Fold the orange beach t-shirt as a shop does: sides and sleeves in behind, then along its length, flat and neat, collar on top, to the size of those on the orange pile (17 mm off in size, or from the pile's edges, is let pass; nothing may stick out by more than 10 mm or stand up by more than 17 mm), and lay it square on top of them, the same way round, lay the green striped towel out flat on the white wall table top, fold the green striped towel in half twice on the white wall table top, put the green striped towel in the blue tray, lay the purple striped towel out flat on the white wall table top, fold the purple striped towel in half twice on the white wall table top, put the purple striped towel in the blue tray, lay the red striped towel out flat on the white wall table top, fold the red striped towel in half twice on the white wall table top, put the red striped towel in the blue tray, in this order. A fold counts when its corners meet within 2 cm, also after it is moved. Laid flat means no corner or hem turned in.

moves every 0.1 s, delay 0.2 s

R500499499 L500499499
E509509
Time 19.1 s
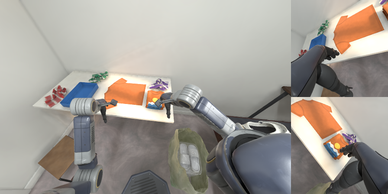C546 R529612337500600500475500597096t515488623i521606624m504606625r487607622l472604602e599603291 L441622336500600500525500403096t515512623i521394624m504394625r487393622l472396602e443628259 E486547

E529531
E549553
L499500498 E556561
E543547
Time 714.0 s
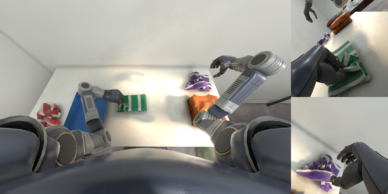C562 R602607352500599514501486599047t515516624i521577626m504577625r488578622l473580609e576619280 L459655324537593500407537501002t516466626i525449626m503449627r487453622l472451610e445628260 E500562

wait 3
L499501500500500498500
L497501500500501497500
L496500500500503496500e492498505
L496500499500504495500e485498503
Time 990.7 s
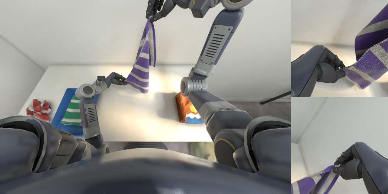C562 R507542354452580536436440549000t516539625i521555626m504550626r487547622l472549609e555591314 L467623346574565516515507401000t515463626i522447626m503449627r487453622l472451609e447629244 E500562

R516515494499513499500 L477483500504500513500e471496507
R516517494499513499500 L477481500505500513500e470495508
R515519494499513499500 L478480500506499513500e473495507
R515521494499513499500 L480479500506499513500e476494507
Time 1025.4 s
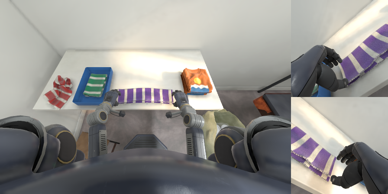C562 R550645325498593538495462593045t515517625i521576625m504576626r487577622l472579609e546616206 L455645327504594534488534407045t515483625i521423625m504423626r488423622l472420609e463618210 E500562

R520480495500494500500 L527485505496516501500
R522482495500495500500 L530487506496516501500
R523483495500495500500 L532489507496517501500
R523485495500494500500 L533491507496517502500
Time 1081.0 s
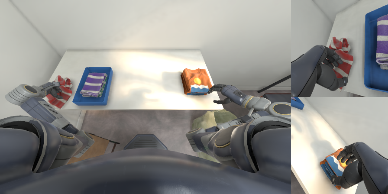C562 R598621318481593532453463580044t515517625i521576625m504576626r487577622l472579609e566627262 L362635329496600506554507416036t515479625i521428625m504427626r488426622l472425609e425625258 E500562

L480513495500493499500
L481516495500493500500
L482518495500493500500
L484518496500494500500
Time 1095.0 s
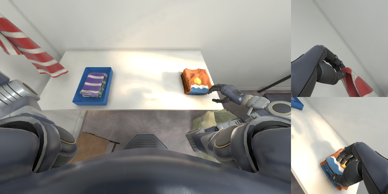C562 R597621318480593531455463581032t515524624i521571625m504570625r487571622l472574609e565628261 L354517361461571559539571441001t516463625i522447626m504446626r487453621l472451609e390572291 E500562

R495499503498501502500t500496501 L528497507500506500500
R495499504498502502500m500501500 L528497506500506500500
R494500504498502502500 L528497506500506500500
R493500503498502502500 L528497505500506500500
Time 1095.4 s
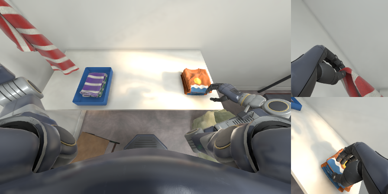C562 R594621320479593529458464583032t515524624i521570625m504571625r487571622l472573609e564628261 L366516365466571562533571438001t516463625i522447626m504446626r487453621l472451609e392572294 E500562

R493499503498502503500 L529498505500506500500
R493499504498502503500 L528498505500506500500
R493499505498502502500 L528499506500506499500
R493499505498502503500 L529499505500506499500
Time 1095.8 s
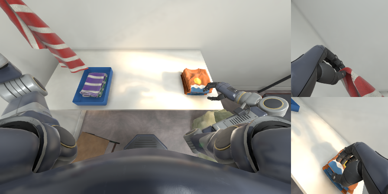C562 R591621322476593527461466586032t515524625i521570625m504571625r487571622l472573609e563628260 L379515368472571565527571435001t516463625i522447626m504446626r487453621l472451609e395571297 E500562

R492499505498502503500 L529499505500506500500e505501505
R491500506497502503500 L528499505501506500500
R490499506497502504500 L528499504501506500500
R490499506497503505500 L529499504500505500500
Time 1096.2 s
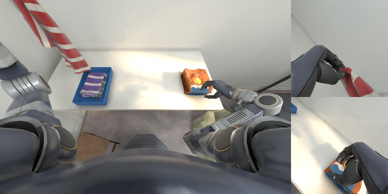C562 R587621325473593524465468588032t515524625i521570625m504571625r487571622l472573609e562628260 L391515371478571567522571433001t517463625i522447626m504446626r487453621l472451609e398571300 E500562

R490499506497503504500 L529499505500505500500
R490499507497503504500 L529499504500506500500
R490500507497503505500 L529499503500506500500
R489500507497502505500 L528499503500506500500
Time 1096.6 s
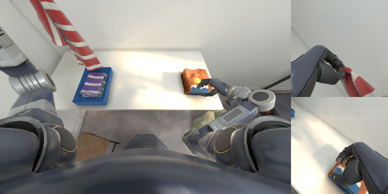C562 R582620328468593520471470591032t515524625i521570625m504571625r487571622l472573609e561628260 L404515374484571569516571431001t517463625i522447626m504446626r487453621l472451609e401571303 E500562

R489499507497502505500 L528499503500506500500
R489499508497503505500 L529499502500506500500
R489500508497503505500 L529499502500506500500
R488500507497503505500 L529500502500507500500e507499505
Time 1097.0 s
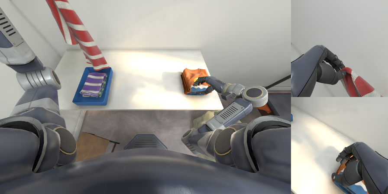C562 R577620331462591517477473593032t515524625i521570625m504571625r487571622l472573609e560628260 L416515376490571570510571430001t517463625i522447626m504446626r487453621l472451609e405571307 E500562

R488500508497503505500 L528500501500507500500
R488500508497502505500 L528501501500506500500
R488500508497502506500 L529501501500506500500
R488500508497503506500 L529502501500506500500
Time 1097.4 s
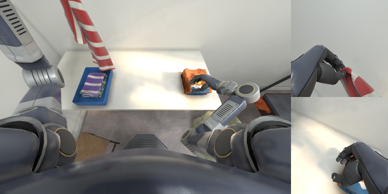C562 R572621335456589514483476596032t515524625i521570625m504571625r487571622l472573609e559628260 L429515377497571571503571429001t517463625i522447626m504446626r487453621l472451609e409570309 E500562

R487500509498503506500 L529502501500507500500
R487501509498502506500 L529502501500507500500
R487501509498502506500 L528503500499506500500
R487500509497503506500 L528503500499506500500
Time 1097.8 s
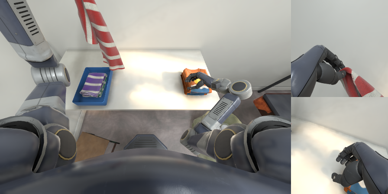C562 R566621339448585512488479597032t515524625i521570625m504571625r487571622l472573609e559628260 L442516378503571570496570429001t517463625i522447626m504446626r487453621l472451609e414571312 E500562

R487500509497503506500 L528503500500507500500
R487501510498502506500 L528504499500506499500
R486501510498502506500 L528504499500506500500
R486501510498502506500 L528505499499506500500e508502503
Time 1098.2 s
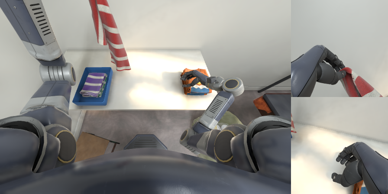C562 R560621344441580510494483598032t515524625i521570625m504571625r487571622l472573609e558628260 L455518379510572569489570429001t517463625i522447626m504446626r487453621l472451609e419571314 E500562

R486502510498502506500 L527507499499506500500
R486502511498502507500 L526508498499506500500
R486502511498502507500 L526509498499506500500
R486503511498501506500 L526511499500507500500
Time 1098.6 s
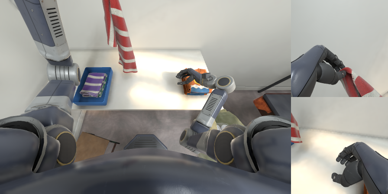C562 R553622349434575509498486599032t515524625i521570625m504571625r487571622l472573609e557628260 L467521379516573567483569429001t517463625i521447626m504446626r487453621l472451609e423572316 E500562

R486503511498501506500 L526512499500506500500
R487503511498502507500 L524511499499505500500
R489502509499502506500 L520510499499505500500
R491501507499501504500 L516508499499504500500
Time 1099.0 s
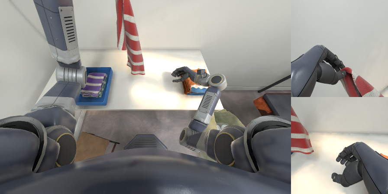C562 R547623354427568508501489599032t515524625i521570625m504571625r487571622l472573609e557628261 L479526379522573564476568431001t517463625i521447626m504447626r487453621l472451609e428576316 E500562

R493501505499501503500 L511506499500503500500
L506503498
hold
hold
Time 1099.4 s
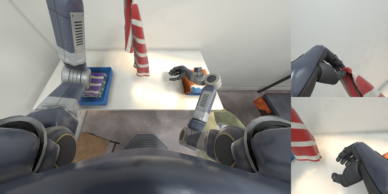C562 R543624357423564508504491600032t515524625i521570625m504571625r487571622l472573609e557628262 L485530379525574562473567431001t517463625i521447626m504447626r487453621l472451609e431578316 E500562

L499499499
hold
hold
L499499499
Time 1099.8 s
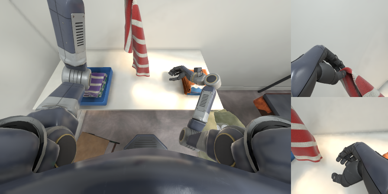C562 R543624357423564508504491600032t515524625i521570625m504571625r487571622l472573609e557628262 L486530379525574562473567431001t517463625i521447626m504447626r487453621l472451609e431579316 E500562

R500500499 L498499499
hold
hold
hold
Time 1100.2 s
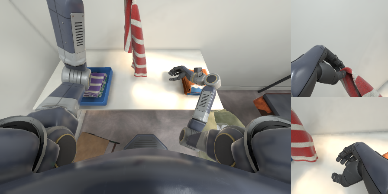C562 R543624357423564508504491600032t515524625i521570625m504571625r487571622l472573609e557628262 L485530379525574562473567431001t517463625i521447626m504447626r487453621l472451609e431579316 E500562

hold
hold
hold
R500499499
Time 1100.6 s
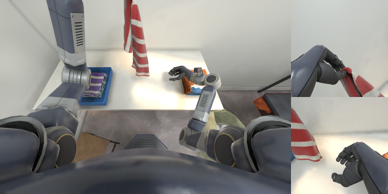C562 R543624357423564508504491600032t515524625i521570625m504571625r487571622l472573609e557628262 L485530379525574562473567431001t517463625i521447626m504447626r487453621l472451609e431579316 E500562

hold
hold
hold
hold
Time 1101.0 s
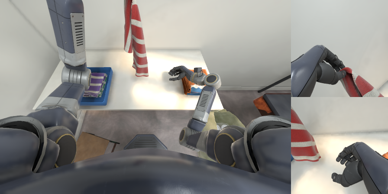C562 R543624357423564508504491600032t515524625i521570625m504571625r487571622l472573609e557628262 L485530379525574562473567431001t517463625i521447626m504447626r487453621l472451609e431579316 E500562

hold
hold
hold
hold
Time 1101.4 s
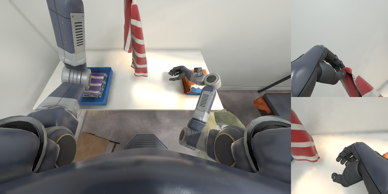C562 R543624357423564508504491600032t515524625i521570625m504571625r487571622l472573609e557628262 L485530379525574562473567431001t517463625i521447626m504447626r487453621l472451609e431579316 E500562

hold
hold
hold
hold
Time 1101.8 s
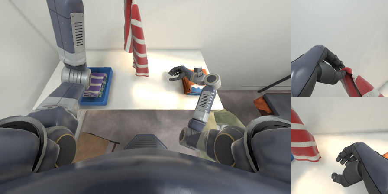C562 R543624357423564508504491600032t515524625i521570625m504571625r487571622l472573609e557628262 L485530379525574562473567431001t517463625i521447626m504447626r487453621l472451609e431579316 E500562

hold
hold
hold
hold
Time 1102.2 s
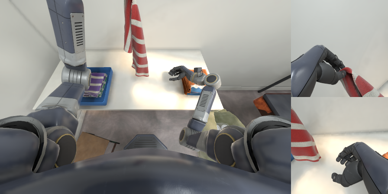C562 R543624357423564508504491600032t515524625i521570625m504571625r487571622l472573609e557628262 L485530379525574562473567431001t517463625i521447626m504447626r487453621l472451609e431579316 E500562

hold
hold
hold
hold
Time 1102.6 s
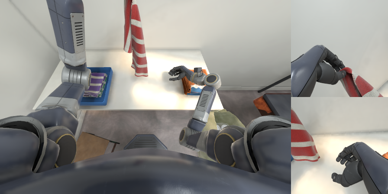C562 R543624357423564508504491600032t515524625i521570625m504571625r487571622l472573609e557628262 L485530379525574562473567431001t517463625i521447626m504447626r487453621l472451609e431579316 E500562

hold
hold
hold
hold
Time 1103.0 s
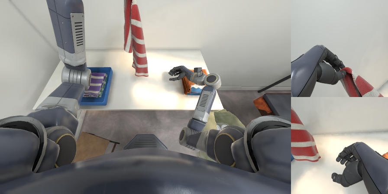C562 R543624357423564508504491600032t515524625i521570625m504571625r487571622l472573609e557628262 L485530379525574562473567431001t517463625i521447626m504447626r487453621l472451609e431579316 E500562

hold
hold
hold
hold
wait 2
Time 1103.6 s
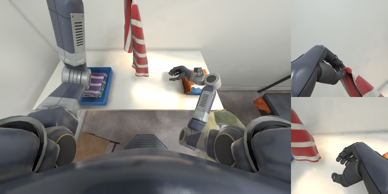C562 R543624357423564508504491600032t515524625i521570625m504571625r487571622l472573609e557628262 L485530379525574562473567431001t517463625i521447626m504447626r487453621l472451609e431579316 E500562

hold
hold
hold
hold
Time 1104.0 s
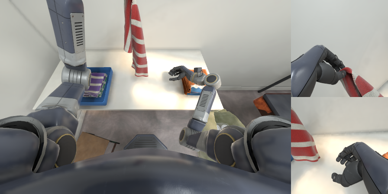C562 R543624357423564508504491600032t515524625i521570625m504571625r487571622l472573609e557628262 L485530379525574562473567431001t517463625i521447626m504447626r487453621l472451609e431579316 E500562

hold
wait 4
R499499499500499500500 L500499498499502501500
R499500500500498501500 L499499497499503501500
R498500501500498501500 L499499496499505500500
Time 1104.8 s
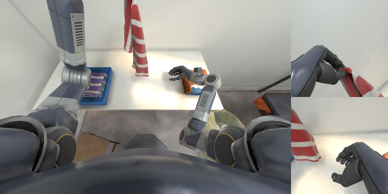C562 R543624357423564508504491600032t515524625i521570625m504571625r487571622l472573609e557628262 L485530379525574562472567431001t517463625i521447626m504447626r487453621l472451609e431579316 E500562

R497499502500497501500 L499500495499507500500
R495499502500496501500 L499500495499509500500
R495500502499496501500 L499499495499510501500
R495500502499496500500 L499499494499510501500
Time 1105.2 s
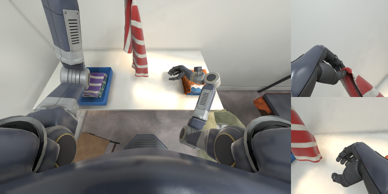C562 R542624358422562505500491600032t515524625i521570625m504571625r487571622l472573609e557628264 L485530378530575558466566433001t517463625i521447626m504447626r487453621l472451609e430578316 E500562

R495500503500496500500 L499499494499509501500
R495500503500497501500 L499500494498509501500
R495500502499497501500 L499499494498510501500
R495500502499496501500 L499500494499510501500
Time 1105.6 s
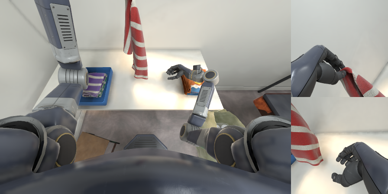C562 R540624360421562500494492599032t515524625i521570625m504571625r487571622l472573609e558627267 L485530376537577552455564437001t517463625i521446626m504447626r487453621l472451609e428578316 E500562

R495500503499496501500 L499500495499509501500
R495500503500496501500 L499500495499509501500
R495500502500496501500 L499499494499510501500e496496500
R495500502499496501500 L499499494498510501500
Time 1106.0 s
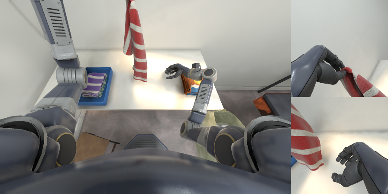C562 R538624361421561494488494599032t515524625i521570625m504571625r487571622l472573609e559626270 L485531374543579545445562443001t518463625i521447626m504447626r487453621l472451609e427577316 E500562

R495500502499496501500 L500499494498510501500
R494500503499496501500 L500500494499510502500
R494499503500496501500 L500500494499509502500
R495500503500496501500 L500499494499509501500
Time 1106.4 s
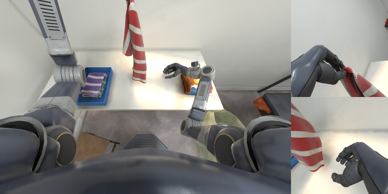C562 R535625362420559489482495598032t515524625i521570625m504571625r487571622l472573609e559625274 L485531371547581536436559451001t518463625i521447626m505447626r487453621l472451609e426576316 E500562

R495500503499496501500 L500499494499510501500
R494500502499496500500 L500500494499510502500
R494500502500496500500 L500500494499509502500
R495500503500496501500 L500500494499509502500
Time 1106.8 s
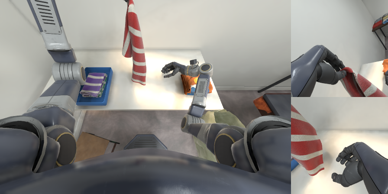C562 R533625364420558483476496597032t515524625i521570625m504571625r487571622l472573609e560623277 L485531369550582528428557460001t518463625i521447626m505447626r487453621l472451609e427573317 E500562

R495500503499496501500 L500499494499509502500
R494500503499496501500 L500499494499509502500
R494500502499496501500 L500500494499510502500
R494500502499496501500 L500500494500510502500
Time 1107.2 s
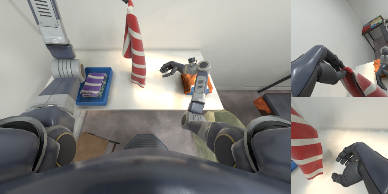C562 R530625365421557477470496595032t515524625i521570625m504571625r487571622l472573609e560622281 L485531367551584519422554470001t518463625i521447626m505447626r487453621l472451609e428570318 E500562

R494499503500496500500 L500499493500509503500
R494500503500496500500 L500499493499509503500
R494500503499496501500 L500499493499510502500
R494500503499496501500 L500500494500510502500
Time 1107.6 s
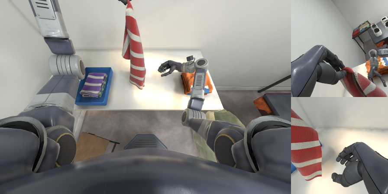C562 R528625366422556472464497593032t515524625i521570625m504571625r487571622l472573609e561620284 L485531364549586511416551481001t518463625i521447626m505447626r487453621l472451609e429567319 E500562

R494500503499496501500 L500500494500509502500
R493500502499496500500 L500500494500509503500
R493499503500496500500 L501499493500509503500
R494500503500496501500 L501499493500509503500e499487501
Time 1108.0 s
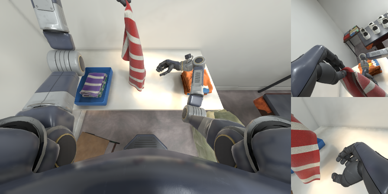C562 R525626368423554466458498591032t515524625i521570625m504571625r487571622l472573609e561617288 L485532362548588504413548493001t519463625i521447626m505447626r487453621l472451609e430563320 E500562

R494500503499496501500 L500500493500510503500e495487499
R493500503499496501500 L500500493500510502500e492485499
R493499503500496500500 L500499493500509502500e494486499
R493500502499496500500 L500499493500509503500e497486498
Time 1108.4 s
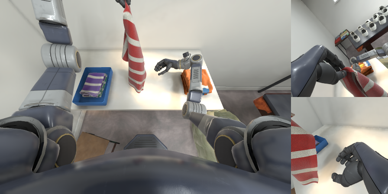C562 R522626370425553460452498588032t515524625i521570625m504571625r487571622l472573609e561614292 L485532359544590497410544507001t519463625i521447626m505448625r487453621l472451609e430558320 E500562

R493500503499496501500 L501499492500509503500e500485500
R493500503499496501500 L501500493501509503500e498486498
R493500503499496500500 L501500493501509503500e500485499
R493500503500496500500 L500500493501509502500e501485500
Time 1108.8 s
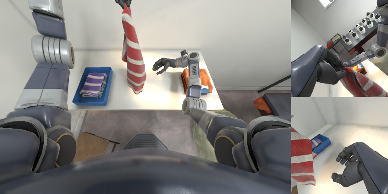C562 R519626371427551455447499585032t515524625i521570625m504571625r487571622l472573609e561611297 L485532356540591491411540519001t519463625i521447626m505448625r487453621l472451609e428552320 E500562

R493500503500496501500 L501500492501510502500e503485500
R493499502499496501500 L501499492501509503500e501483498
R494499501499496500500 L501500493501508503500e497481496
R496499501 L500500495501506502500e496483495
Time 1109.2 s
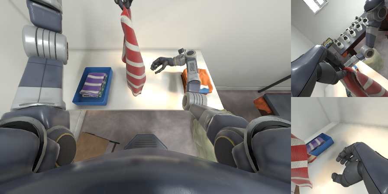C562 R516626373430550450441499581032t515524625i521570625m504571625r487571622l472573609e560607301 L485532354534593488413537532001t519463625i521447626m505448625r487453621l472451609e428546319 E500562

R497499501500499500500 L499499496500504501500e498487496
R498500500500499500500 Le500493498
hold
hold
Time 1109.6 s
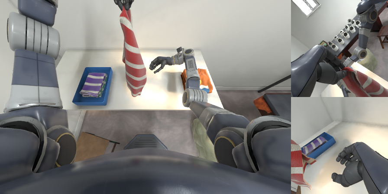C562 R514626374432550447438500579032t515524625i521570625m504571625r487571622l472573609e560603304 L485532352531594486415534539001t519463625i521447626m505448625r487453621l472451609e426539317 E500562

hold
hold
hold
L501500497
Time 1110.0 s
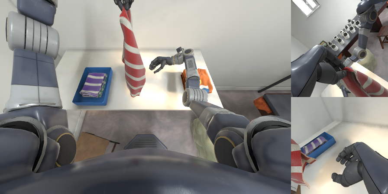C562 R514627374432550446438500579032t515524625i521570625m504571625r487571622l472573609e560603305 L485532352531594485415534539001t519463625i521447626m505448625r487453621l472451609e426539317 E500562

R500499498
hold
hold
hold
